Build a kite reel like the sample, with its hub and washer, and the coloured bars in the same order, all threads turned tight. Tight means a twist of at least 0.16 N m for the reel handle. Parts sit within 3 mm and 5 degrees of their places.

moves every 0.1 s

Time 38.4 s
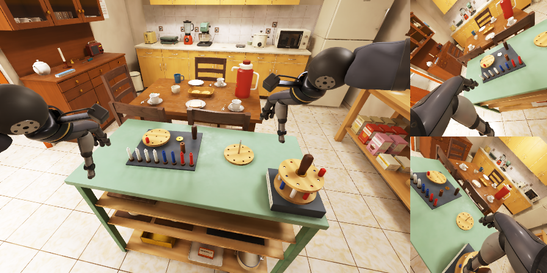C538 R546575352500600500486500599096t515488623i521606624m504606625r487607622l472604602e607510272 L427582330500600500514500401096t515512623i521394624m504394625r487393622l472396602e368566264 E491537

hold
R500497500 L500497500
R500491500e500491500 L500490500e500491500
R500482500e500482500 L500482500e500482500
R500476499e500478499 L500476499e500477500
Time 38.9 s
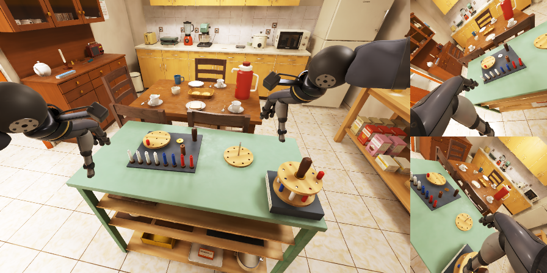C538 R546575352500600500486500599096t515488623i521606624m504606625r487607622l472604602e607511272 L427582330500600500514500401096t515512623i521394624m504394625r487393622l472396602e369567264 E491537

R500475499e500479499 L500475499e501478501
R500477500e500479500 L500478500e500480501
R500479500e500479500 L500480500e500479500
R500482500e500480500 L500482500e499480499
R500488500e500483502 L500488500e499484498
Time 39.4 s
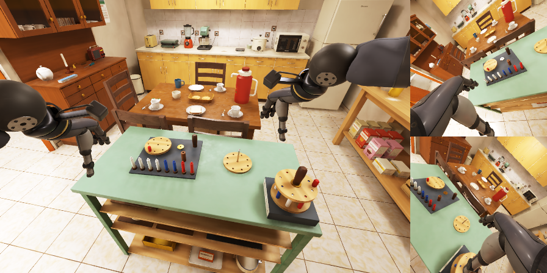C538 R546574352500600500486500599096t515488623i521606624m504606625r487607622l472604602e607511272 L427581330500600500514500401096t515512623i521394624m504394625r487393622l472396602e369566264 E491537

hold
hold
hold
hold
hold
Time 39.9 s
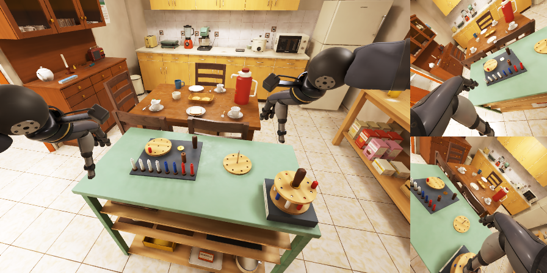C538 R546575352500600500486500599096t515488623i521606624m504606625r487607622l472604602e607510272 L427583330500600500514500401096t515512623i521394624m504394625r487393622l472396602e368566264 E491537

B502500497
B508500488
B518500473
R501502503 B528499459
L502502506 B537498446
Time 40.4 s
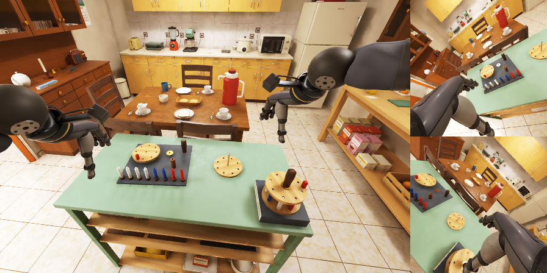C538 R547575353500600500486500599096t515488623i521606624m504606625r487607622l472604602e606510274 L427582330500600501514500401096t515512623i521394624m504394625r487393622l472396602e368566260 E491537

R503503505 L503502506 B543498438
B547497433
B549497429
R502499498 B549497429
B547497433
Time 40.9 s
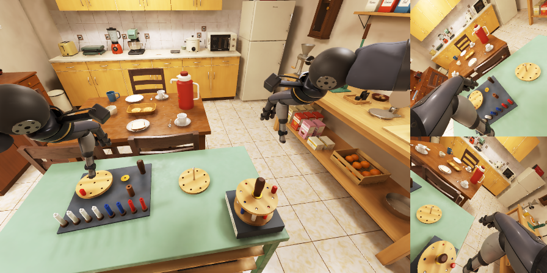C538 R547575352500600500486500599096t515488623i521606624m504606625r487607622l472604602e606511272 L427583330500600500514500401096t515512623i521394624m504394625r487393622l472396602e368566258 E491537

B543497438
B536498448
R500499498 B528499461
R499498496 B518499475
L498498495 B508499488
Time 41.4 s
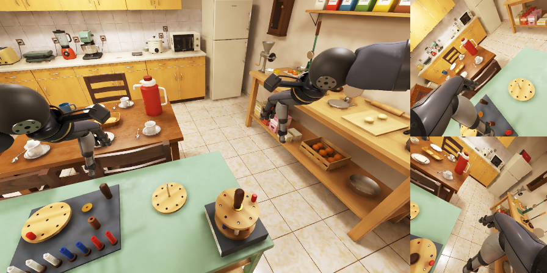C538 R547576352499600499486501599096t515488623i521606624m504606625r487607622l472604602e606510271 L427583329500600499514499401096t515512623i521394624m504394625r487393622l472396602e368566262 E491537

R497497496
hold
L499499498
hold
hold
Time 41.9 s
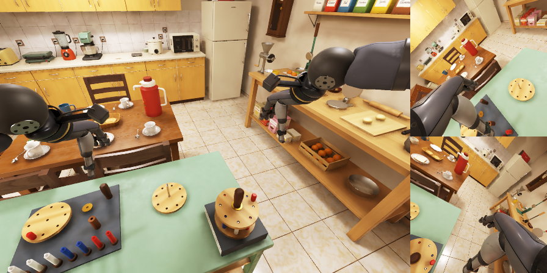C538 R546575352500600500486500599096t515488623i521606624m504606625r487607622l472604602e607510272 L427582330500600500514500401096t515512623i521394624m504394625r487393622l472396602e369566264 E491537

hold
hold
hold
hold
B500500500
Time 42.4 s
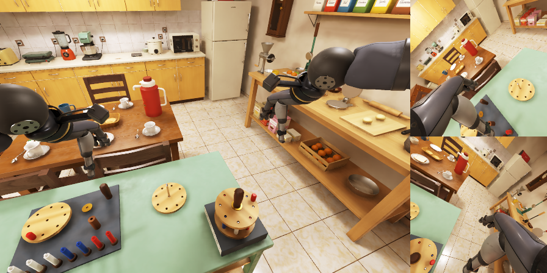C538 R546575352500600500486500599096t515488623i521606624m504606625r487607622l472604602e607510272 L427582330500600500514500401096t515512623i521394624m504394625r487393622l472396602e369566264 E491537

Rt511507502i500505498m500502500
Rt543533499i502515493m500510498r499506498l499501499
Rt560563483i504530481m500524494r498514495l496506496
Rt547586463i505529479m500539482r496528485l492513489
Rt503588452i504525478m500535480r496530480l490515487
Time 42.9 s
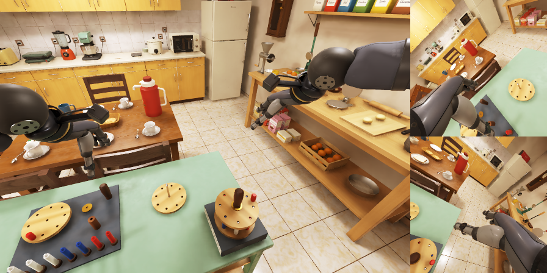C538 R546575352500600500486500599062t580559601i525634607m504638615r485627613l467611598e607510272 L427582330500600500514500401096t515512623i521394624m504394625r487393622l472396602e368566264 E491537

Rt484558466m501518488l492513487
Rt482526485i501504496m501508492r499507494
Rt492505498i498493507m500499501r500499501l498505495
Rt495492507i492465526m499473516r500484511l498501498
Rt490478512i491434529m499419513r503435516l503469514
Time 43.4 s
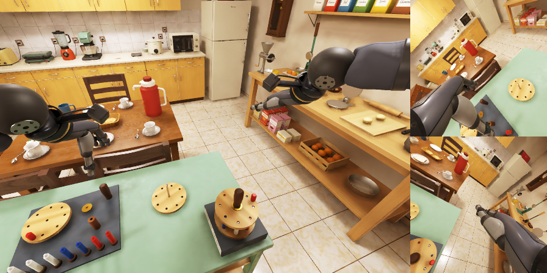C538 R546575352500600500486500599019t558596581i522624615m504636616r483632609l461619590e607510272 L427582330500600500514500401096t515512623i521394624m504394625r487393622l472396602e368566264 E491537

Rt479464510i493424519m502399476r506406485l512430504
Rt468455499i497441505m503425453r507420454l516424475
Rt473465493m503469456r504461450l511450459
Rt482477493m501495482l506484468
Rm500499495r500500492l503499489
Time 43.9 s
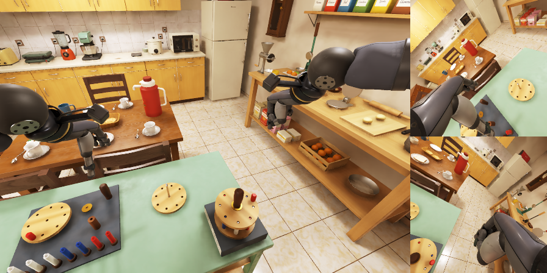C538 R546575352500600500486500599000t524547582i516554626m506543576r490540568l477538564e607510272 L427582330500600500514500401096t515512623i521394624m504394625r487393622l472396602e368566264 E491537

Rt497498498i500497499r500500497l501500495
Rt498498499i501494498l500501496
Rt499499499 Li501500500r500516501l500505502
Li502500500m501500500r500543492l502529507
Ri500498499 Lm502500500r502563465l506558492
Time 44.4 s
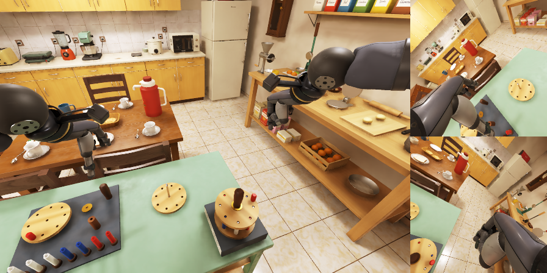C538 R546575352500600500486500599000t521544580i517548624m506544575r490540566l477539560e607510272 L427582330500600500514500401096t515512623i522395624m504394625r487423619l473413608e368566264 E491537

Ri500498500 Li502500500r503550448l507560464
Lr503524456l505535455
Ri500498500 Lr501504478l501509465
Ri500501500
Lr500500496l500500494
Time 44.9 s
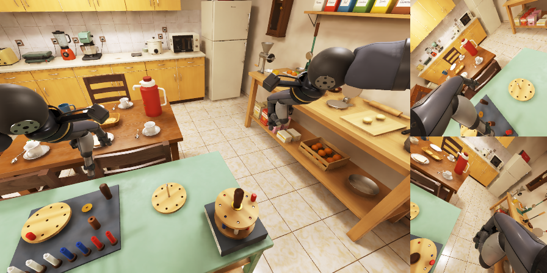C538 R546575352500600500486500599000t521544580i518546624m506544575r490540566l477539560e607510272 L427582330500600500514500401096t515512623i524395624m506394625r490460569l478461562e368566264 E491537

E513504
Ri500502501 E541513
E575524
E606534
E624540
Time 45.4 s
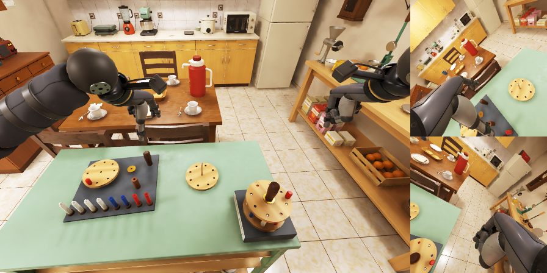C544 R585573330500600500519500598000t521544580i518547624m506544575r490540566l477539560e616508234 L465580347500600500481500402096t515512623i524395624m506394625r490460567l478461560e388563304 E510543

E626541
E611536
E582526
hold
hold
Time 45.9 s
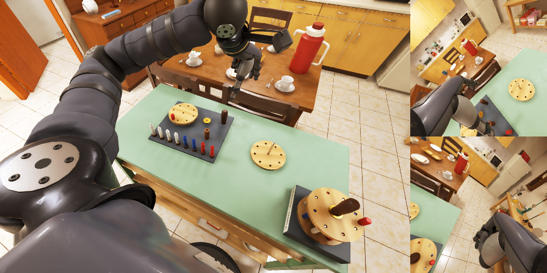C553 R624569277500600500562500578000t521544580i518548625m506544575r490540566l477539560e607504179 L525576348500600500438500422096t515512623i524395624m506394625r490460567l478461560e437560346 E538552

hold
hold
hold
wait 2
L496504501t500494501i500510501m500507500
L491509501t500488501i500515501m500512500
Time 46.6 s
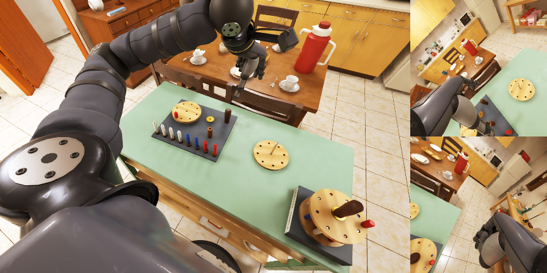C553 R624569276500600500563500577000t521544580i518548625m506544575r490540566l477539560e606504177 L526576348500600500437500423096t515511623i524397625m506395625r490460567l478461560e438560347 E539552

L484520503500502500500i500514500m500512500
L478530504500503500500t500487500i500511500m500512500
L474538505500503500500t500487500i500512500m500512500
L473541505500504500500t500486500i500513500m500512500
L473542505500504500500t500487500i500512500m500512500
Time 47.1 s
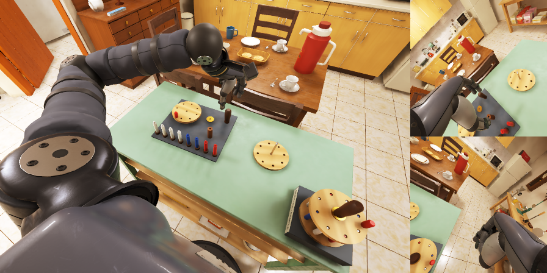C553 R624569276500600500563500577000t521544580i518548625m506544575r490540566l477539560e606504177 L515593351500600500433500426059t515491624i524419625m506415625r490460566l478461560e420564340 E539552

L473542505500504500500t500489500i500512500m500512500
L473542505500504500500t500490500i500512500m500512500
L473542505500503500500t500491500i500505500m500512500
L473542505500503500500t500491500i500505500m500505500
L473542505500504500500t500497500i500502500m500505500
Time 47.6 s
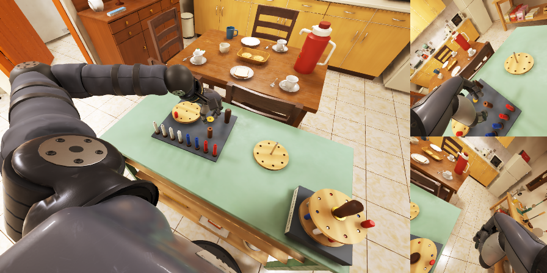C553 R624569276500600500563500577000t521544580i518548625m506544575r490540566l477539560e606504177 L500617354500600500428500431029t515476624i524433625m506432625r490460566l478461560e402561329 E539552

L474542505500504500500t500497500
L476542505500504499500i500502499m500502499
L480538504500503499500t501491498i499505499m500505498r500499498l501499498
L485532503t500498500i500501500m500501500r500500499l501500500
L493524501t500494499i500502500m500503500r500500498l501500499
